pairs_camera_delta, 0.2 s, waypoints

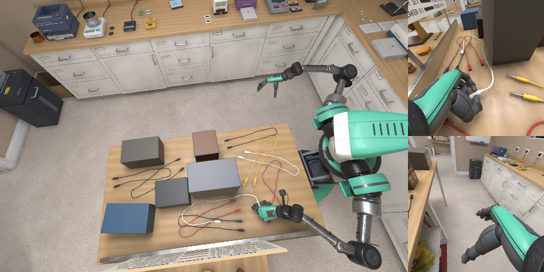R 420 -288 1221, -19 76 63, -88 -41 23, 96, tips 15 -12 123, 21 106 124, 4 106 125, -13 107 122, -28 104 102. L 300 375 1014, -10 1 100, 93 -35 9, 1, tips 18 -35 106, 19 -57 108, 6 -45 63, -10 -43 56, -22 -42 51. Base. Camera 1110, -5 -42 -90

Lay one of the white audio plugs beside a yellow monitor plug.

R: position x=+0 y=+0 z=+0 | L: position x=-1 y=+1 z=+7 rotation rx=+0.6 ry=+3.4 rz=+6.9 grip=-1 thumb thumb_x=+3 thumb_y=-17 thumb_z=-11 index index_x=+3 index_y=+16 index_z=-11 middle middle_x=+0 middle_y=+0 middle_z=+0 ring ring_x=+0 ring_y=+0 ring_z=+0 little little_x=+0 little_y=+0 little_z=+0 | base forward=+0 left=+0 turn_left=+0.0
